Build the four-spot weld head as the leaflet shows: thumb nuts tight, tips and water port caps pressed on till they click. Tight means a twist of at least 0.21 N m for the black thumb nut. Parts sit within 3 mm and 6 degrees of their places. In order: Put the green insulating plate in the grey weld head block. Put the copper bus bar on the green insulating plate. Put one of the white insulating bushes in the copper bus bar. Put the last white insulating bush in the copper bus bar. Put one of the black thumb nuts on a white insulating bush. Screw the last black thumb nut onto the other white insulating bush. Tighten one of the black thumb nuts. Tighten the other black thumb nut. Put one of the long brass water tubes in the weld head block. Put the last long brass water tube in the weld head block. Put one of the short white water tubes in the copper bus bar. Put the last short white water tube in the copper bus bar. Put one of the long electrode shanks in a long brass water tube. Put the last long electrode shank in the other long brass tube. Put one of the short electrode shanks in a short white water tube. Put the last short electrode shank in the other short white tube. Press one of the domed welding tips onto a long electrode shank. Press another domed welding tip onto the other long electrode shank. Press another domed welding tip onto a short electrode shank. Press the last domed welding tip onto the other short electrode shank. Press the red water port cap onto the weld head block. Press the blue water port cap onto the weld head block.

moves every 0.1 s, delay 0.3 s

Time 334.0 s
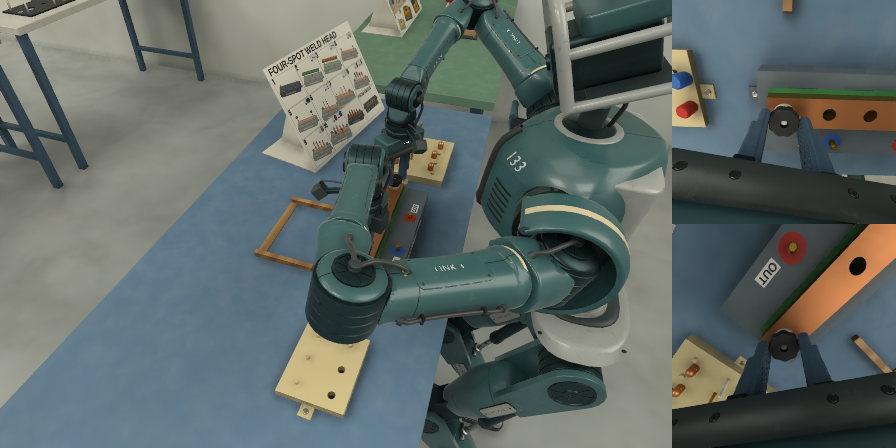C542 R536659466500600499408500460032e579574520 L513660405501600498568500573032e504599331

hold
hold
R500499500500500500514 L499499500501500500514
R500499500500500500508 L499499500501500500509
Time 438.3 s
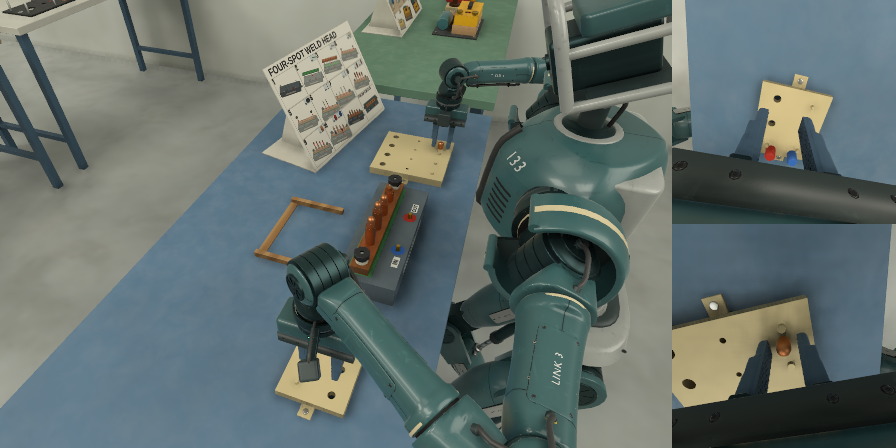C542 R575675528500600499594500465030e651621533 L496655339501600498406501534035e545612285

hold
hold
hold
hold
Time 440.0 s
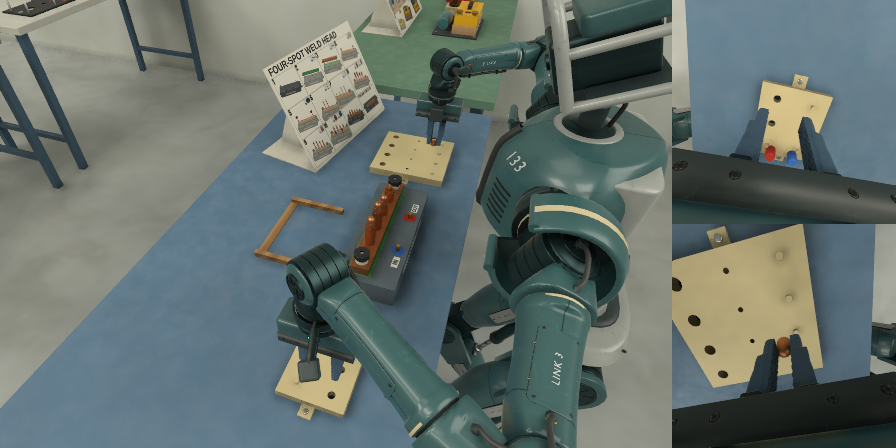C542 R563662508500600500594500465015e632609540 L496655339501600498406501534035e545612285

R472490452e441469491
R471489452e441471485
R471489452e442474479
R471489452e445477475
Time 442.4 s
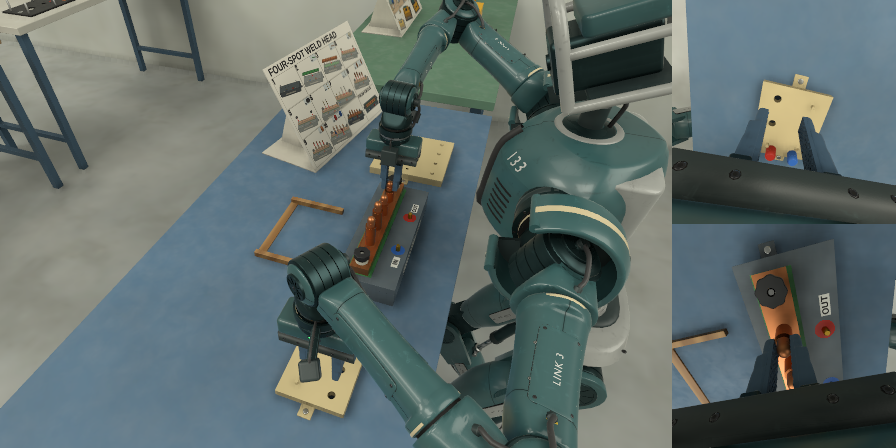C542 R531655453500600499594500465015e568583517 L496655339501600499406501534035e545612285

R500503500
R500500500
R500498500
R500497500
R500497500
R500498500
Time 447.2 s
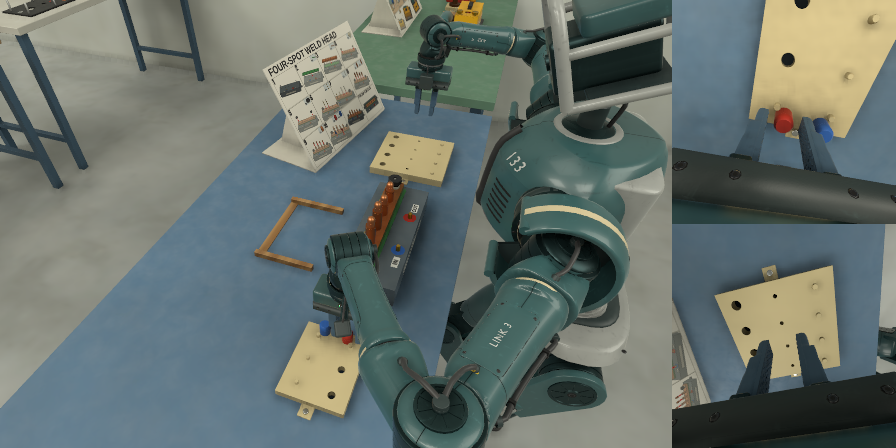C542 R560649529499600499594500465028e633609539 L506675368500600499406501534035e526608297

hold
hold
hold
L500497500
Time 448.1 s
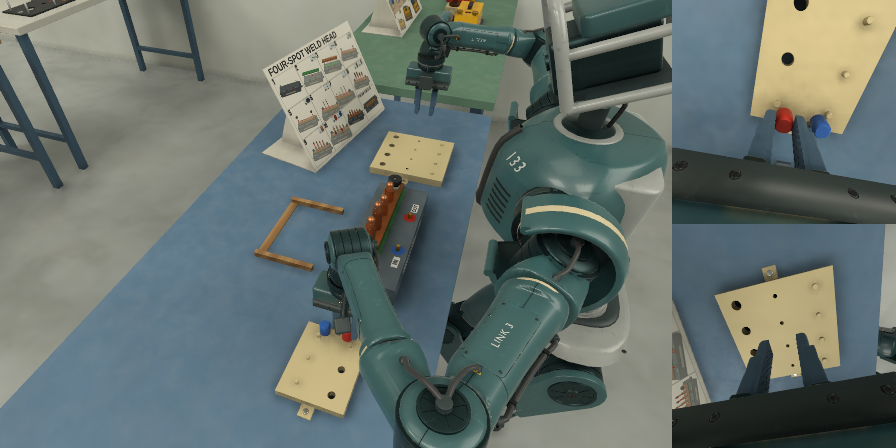C542 R560649529500600499594500465028e633609539 L506669368500600499406501534020e527607297

L505449509e494479509
L512464524
L518479539
L523492548
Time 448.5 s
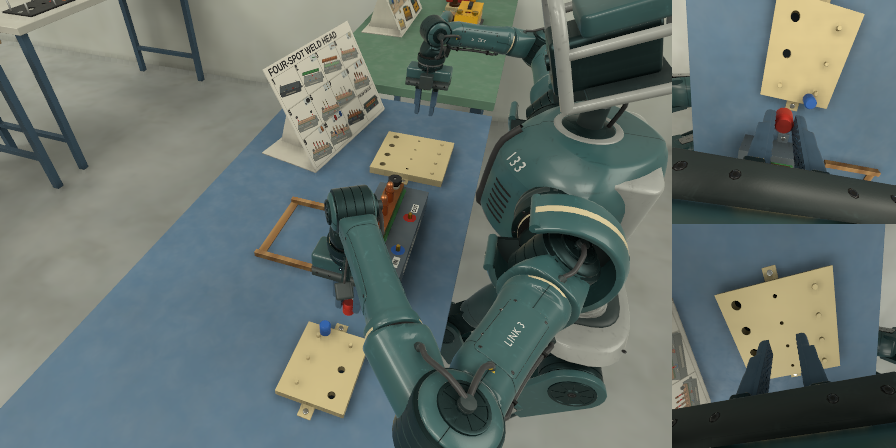C542 R560649529499600499594500465028e633609539 L507648369500600499406500534020e526601298

L524497550e473475545
L525500550
L524500551
L524500551
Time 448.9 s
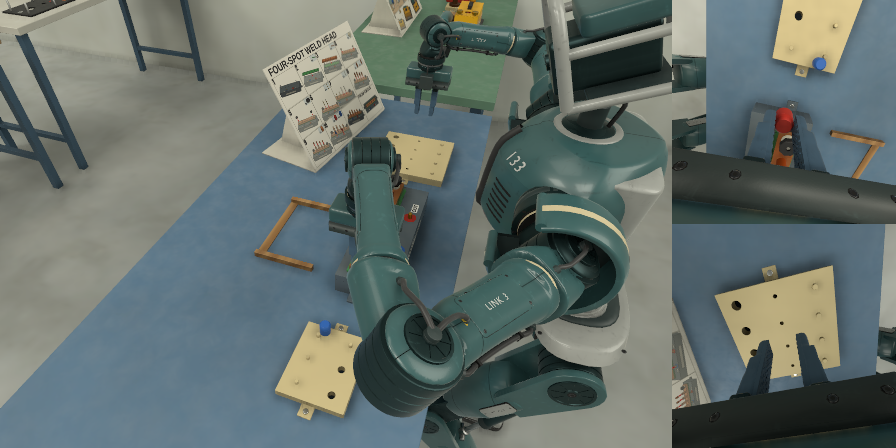C542 R560649529500600499594500465028e633609539 L515642387500600498406501534020e516591313

L524500551e486482556
L525500550e491483557
L524499550e495486558
L524499551e499490558
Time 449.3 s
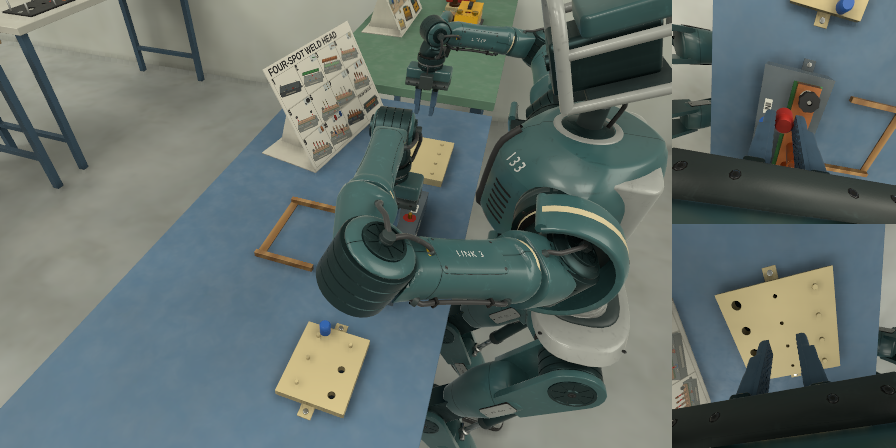C542 R560649529500600499594500465028e633609539 L525642408500600498406501534020e508583336

L524500551e503492557
L524501550e507495556
L522505548e509499552
L516522534e505508539
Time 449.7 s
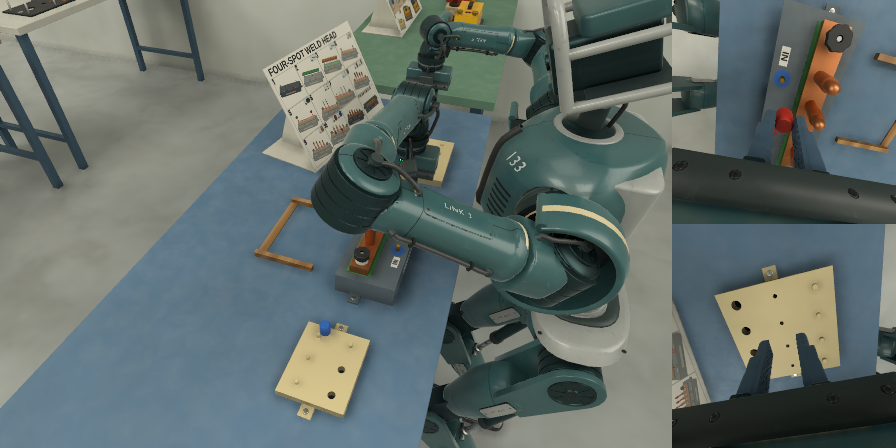C542 R560649529500600499594500465028e633609539 L536642429500600498406500534020e507577361

L508539518e499515525
L502542506e495517513
L500534502e496514508
L500519500
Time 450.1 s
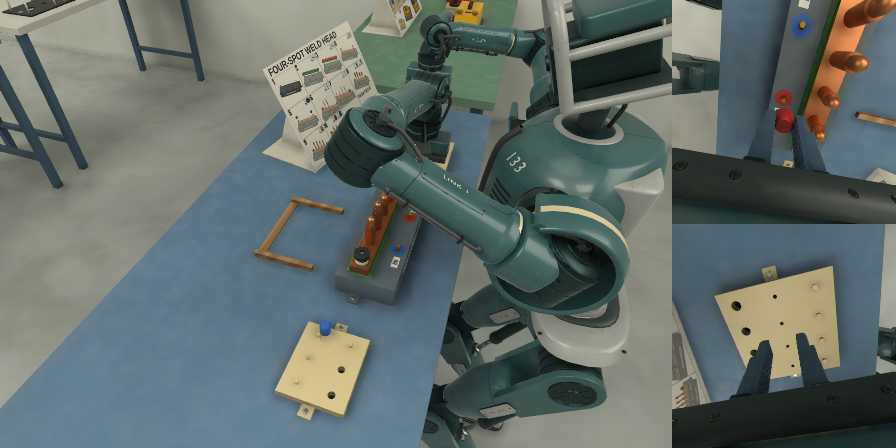C542 R560649529499600499594500465028e633609539 L543650443500600498406500534020e510580378

hold
L499500500
hold
hold
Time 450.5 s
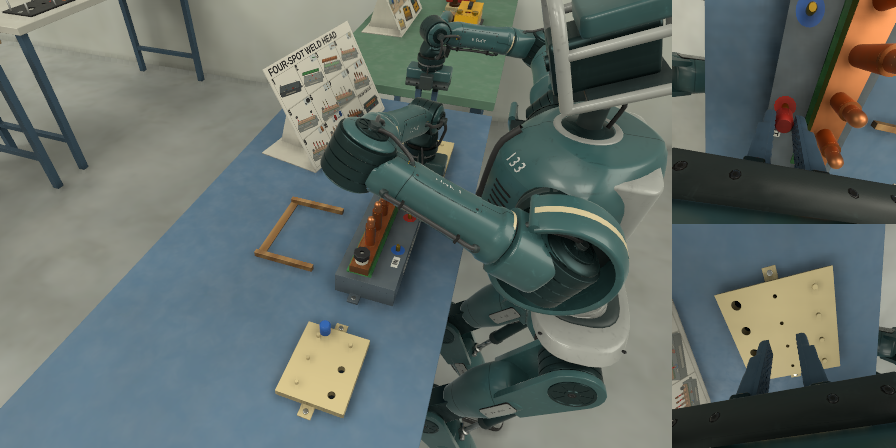C542 R560649529500600499594500465028e633609539 L543659443500600499406500534020e509584381

L500500500
L500502500
L499507500
L499510500
L499511500
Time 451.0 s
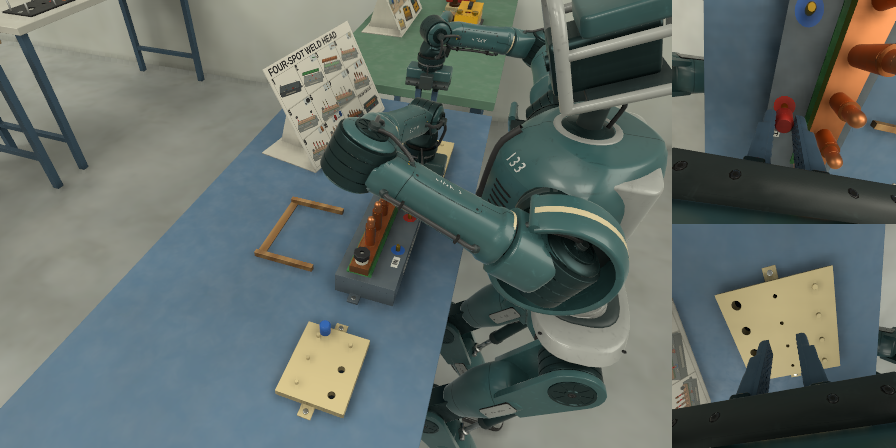C542 R560649529499600499594500465028e633609539 L542659443500600499406500534020e509584381

L500511499
L500511499
L500510500
L500508500
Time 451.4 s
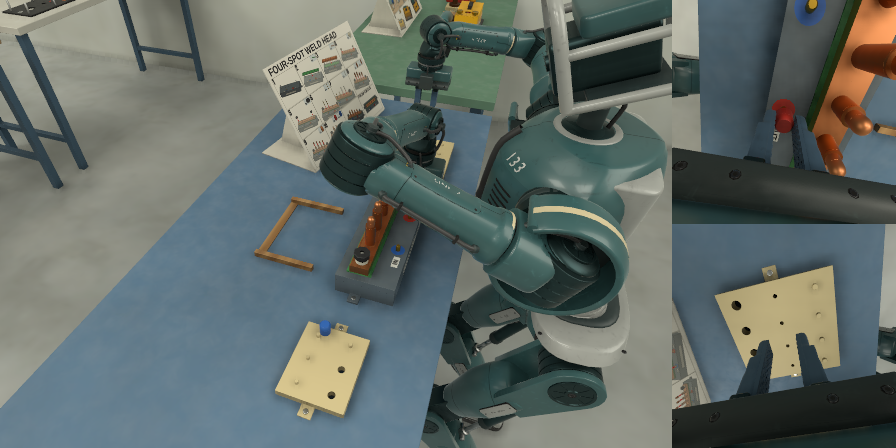C542 R560649529499600499594500465028e633609539 L542663443500600499406500534020e508586381

L500507500
hold
hold
L500503500
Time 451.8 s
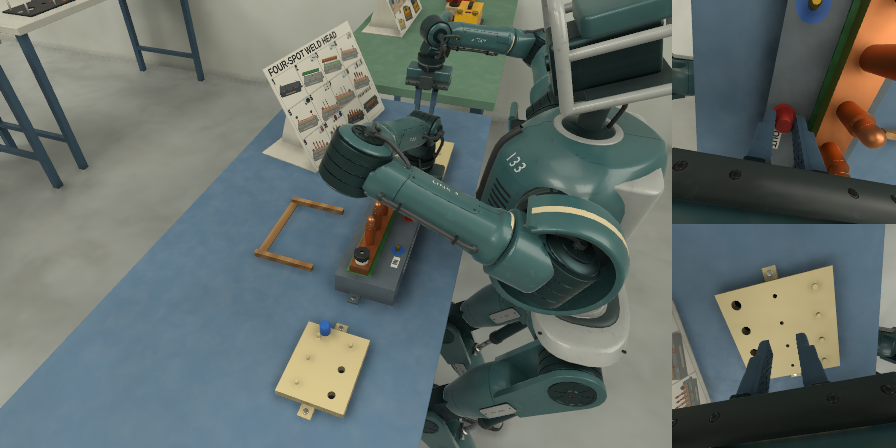C542 R560649529499600499594500465028e633609539 L542666443499600499406500534020e508587382

L500500500
L500499500
hold
L500498500500500499500
hold
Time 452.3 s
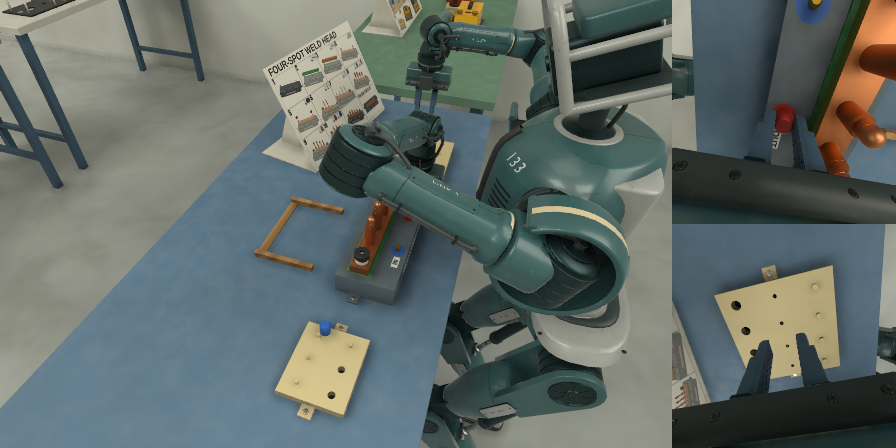C542 R560649529500600499594500465028e633609539 L542666443499600499406500534020e508587382

hold
L500499500
L500500500500500500515
L500500500500500500513
hold
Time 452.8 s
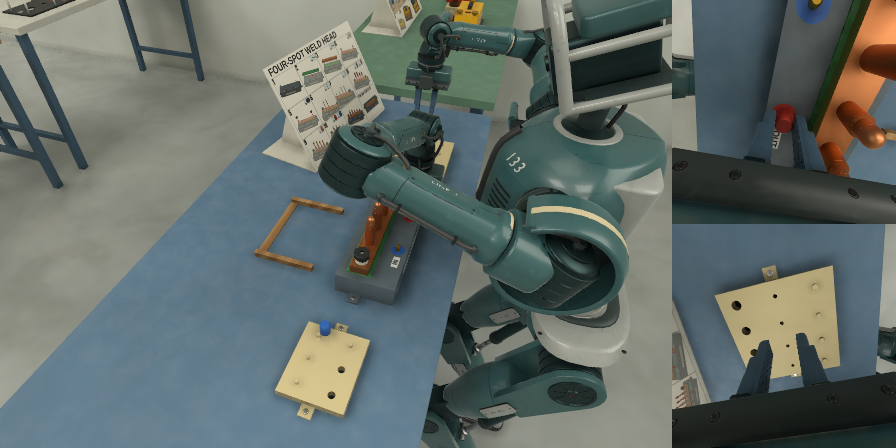C542 R560649529499600499594500465028e633609539 L542666443500600499406500534020e508587382

hold
L500498500
L500485500
L500470500
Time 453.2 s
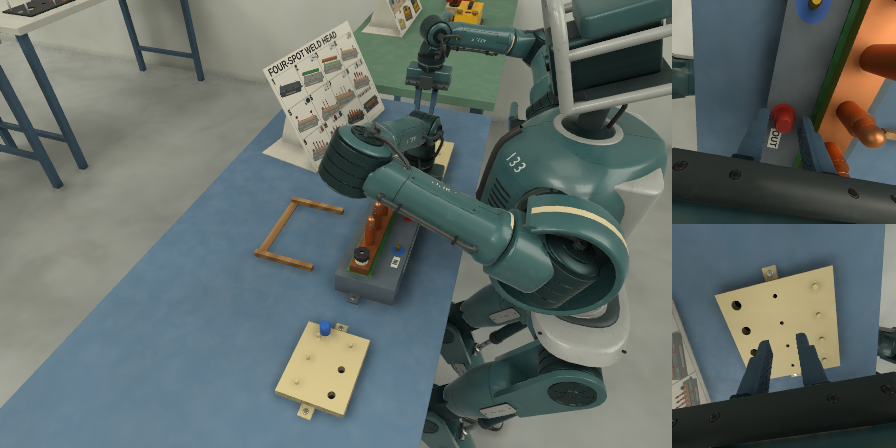C542 R560649529499600499594500465028e633609539 L542666443500600499406500534033e508587382

L499455498
L497450495500500500505
L488458482
L478473466e496489457
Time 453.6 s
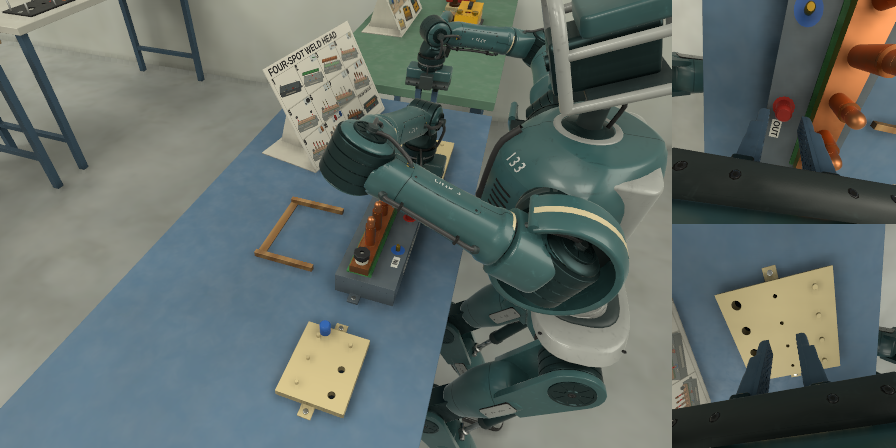C542 R560649529499600499594500465028e633609539 L542655443500600499406500534033e509582379

L471487455499500500497
L469496452
L468501452
L468502451
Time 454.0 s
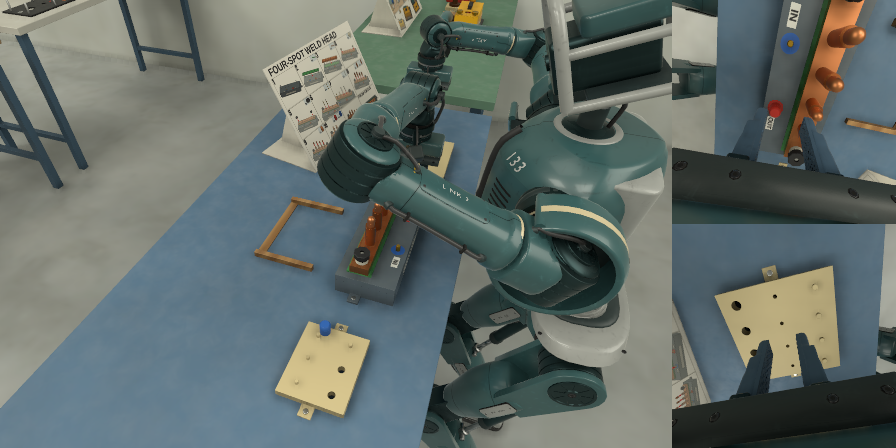C542 R560649529499600499594500465028e633609539 L534642431500600499406500534035e507578362

L468501451e505513442
L468501451e510513444
L467501452e513516447
L468501451e516517450
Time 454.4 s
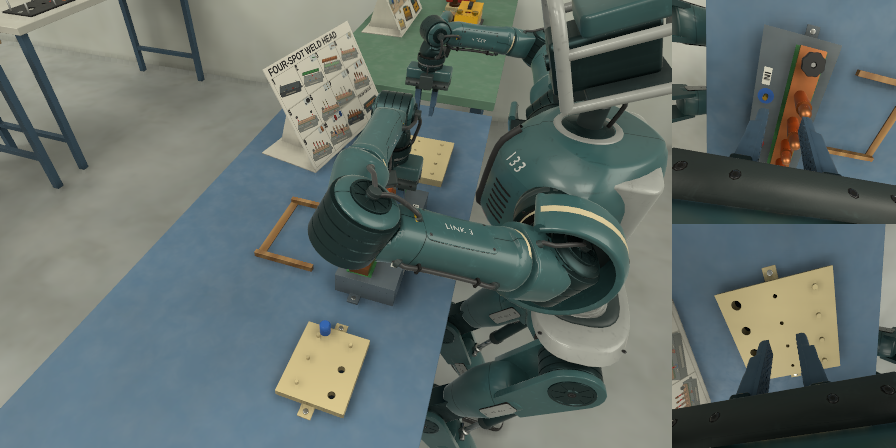C542 R560649529499600499594500465028e633609539 L521642411500600499406501534035e507583338

L468500451e519517454
L468500452e521517458
L467503452e521518464
L469508455
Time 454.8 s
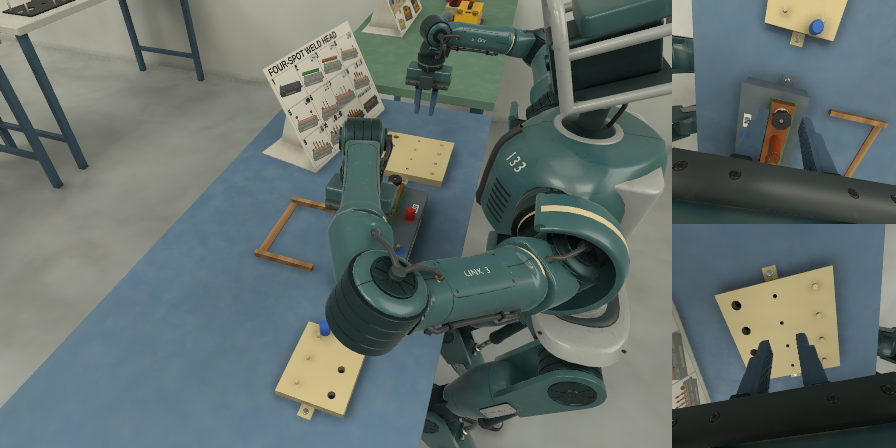C542 R560649529499600499594500465028e633609539 L508642391501600499406501534035e513590317

L479525469
L489543485
L496546496
L499536499
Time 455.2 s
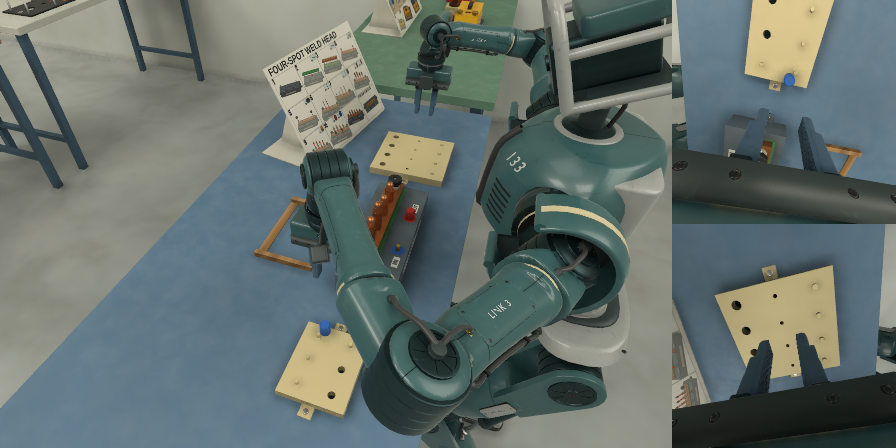C542 R560649529499600499594500465028e633609539 L496647373501600499406501534035e521598304

L500519500
L500507500
hold
hold
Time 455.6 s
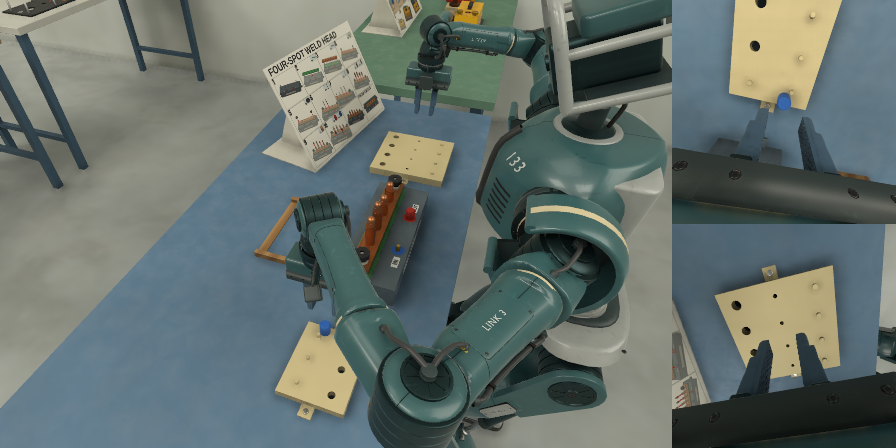C542 R560649529499600499594500465028e633609539 L496662372501600498406501534035e521603303

L500514501
L500528501e498506500
L500533500e497506502
L500527500
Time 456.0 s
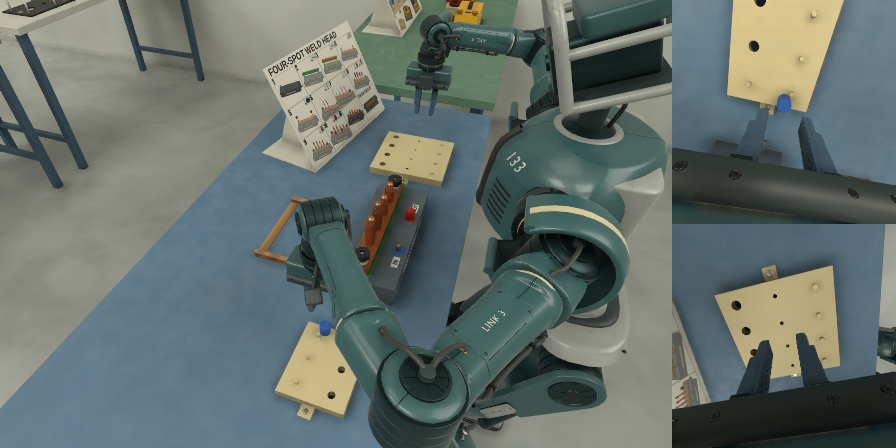C542 R560649529499600499594500465028e633609539 L495664372501600499406501534035e521604303

L500516500
hold
hold
hold
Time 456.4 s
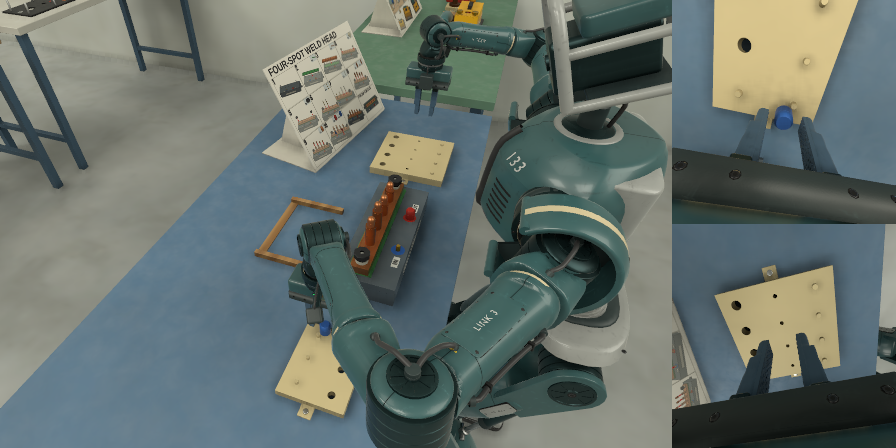C542 R560649529500600499594500465028e633609539 L496675372501600498406501534035e519606304

L500500500501500500465
hold
L500500500500500500500
hold
hold
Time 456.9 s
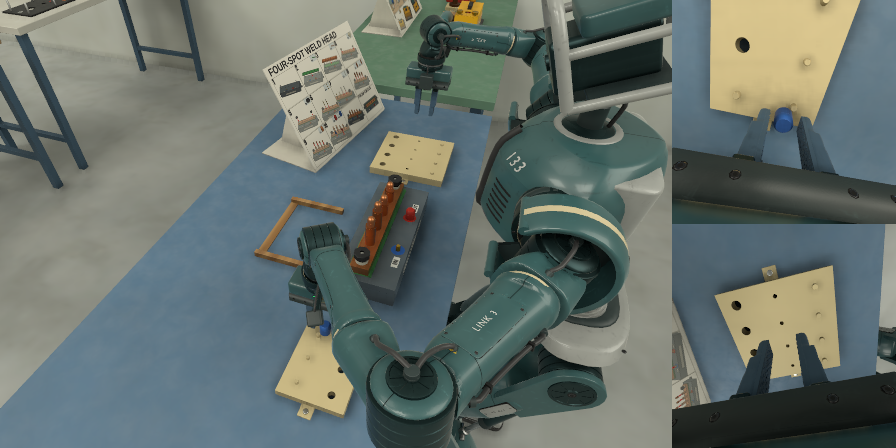C542 R560649529499600499594500465028e633609539 L496675372501600499406501534023e520606303

hold
L500497500
L500492500
L501487501
L502483502
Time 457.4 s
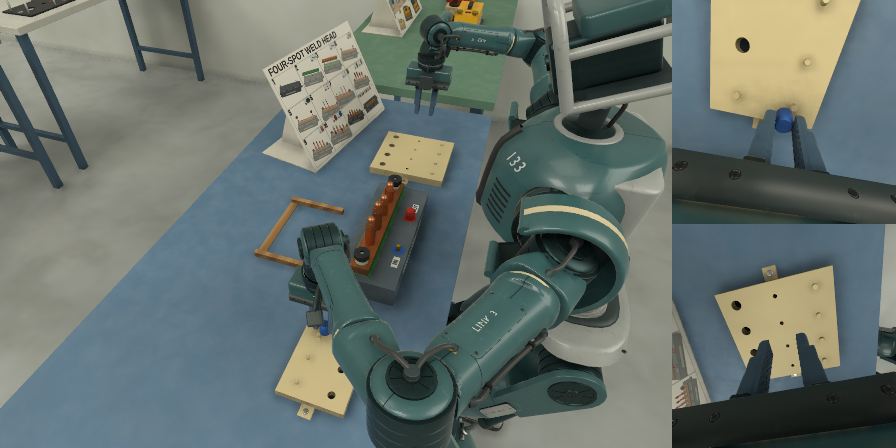C542 R560649529499600499594500465028e633609539 L495675372501600499406501534020e520606303

L508478509
L517472521
L525470531
L529473535e483480527
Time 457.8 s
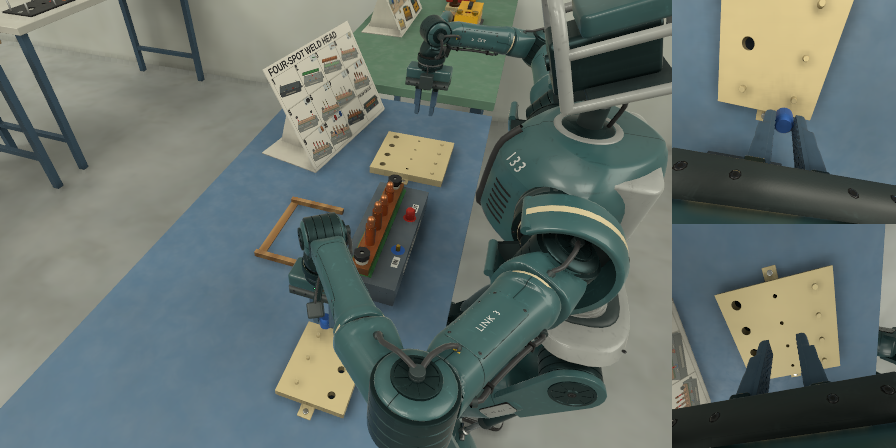C542 R560649529499600499594500465028e633609539 L497668374501600499406501534020e520604303

L531476537e483477530
L532476537e484477534
L531476537e485478537
R500500500 L531477537e487477539
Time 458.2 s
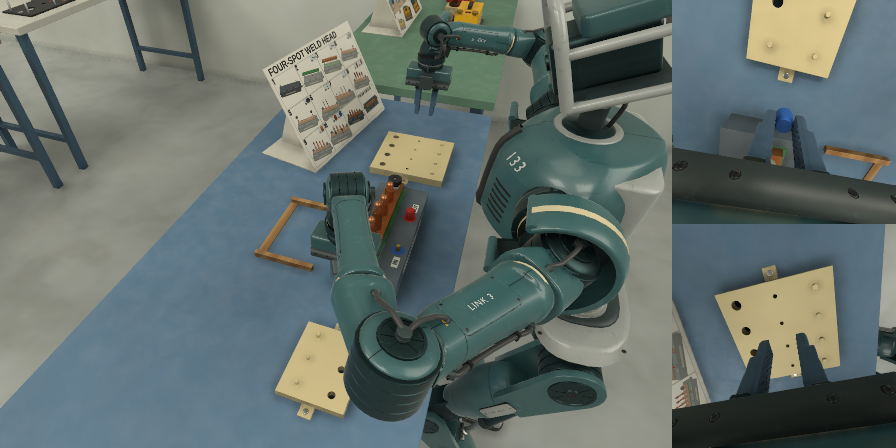C542 R560649529500600499594500465028e633609539 L508656388500600499406501534020e513596314

L531477538e490476542
L531477538e493476544
L530482537e495480543
L528492534e497485542
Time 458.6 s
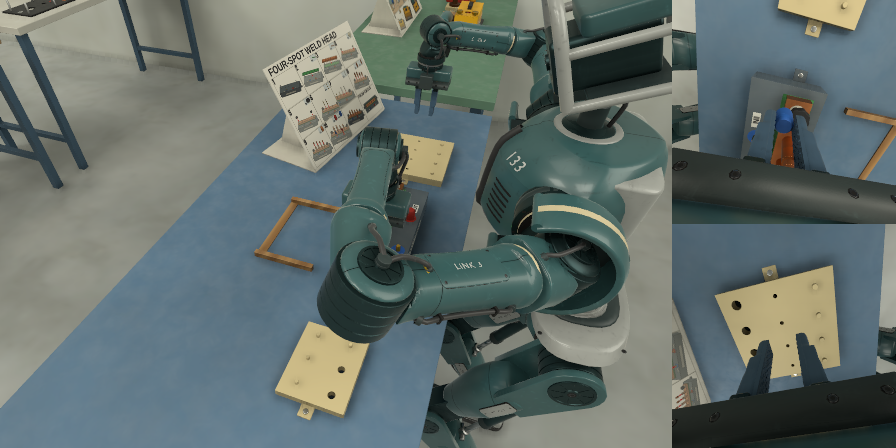C542 R560649529500600499594500465028e633609539 L521646403500600499406500534020e508587330

L521512525
L510534512
L502544503
L500539500
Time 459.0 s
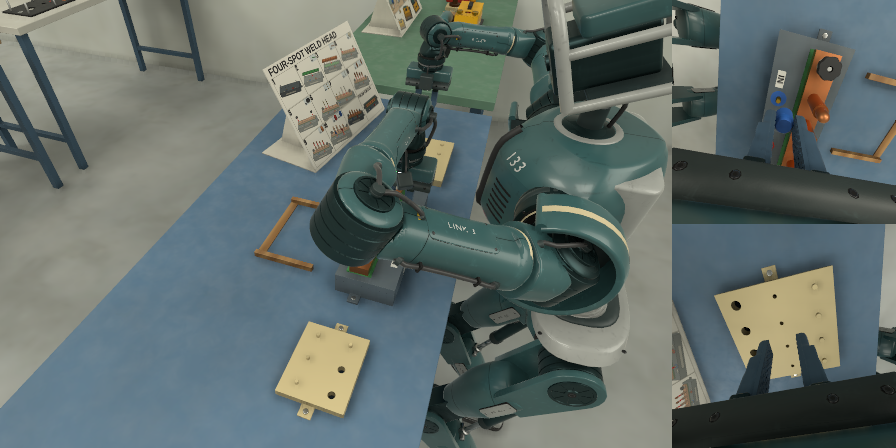C542 R560649529499600499594500465028e633609539 L532643417500600499406500534020e506580348

L500525500
L500511500
hold
L500500499
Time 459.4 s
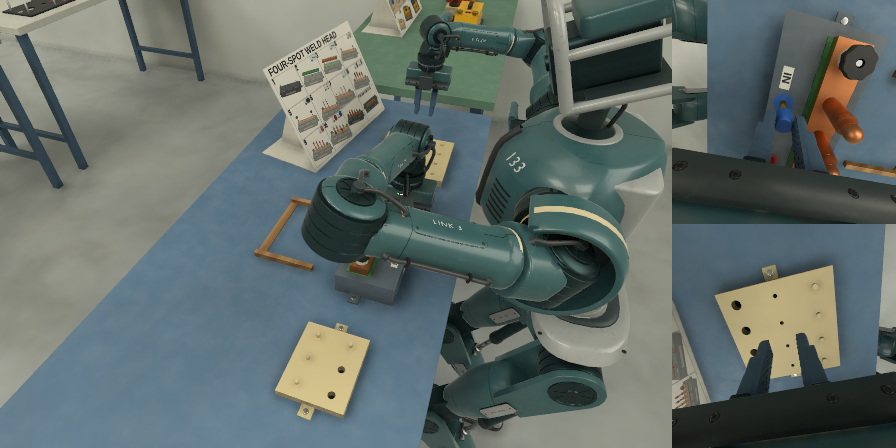C542 R560649529499600499594500465028e633609539 L533659418500600499406501534020e503587351

hold
L500503500
L501507500
L501510500
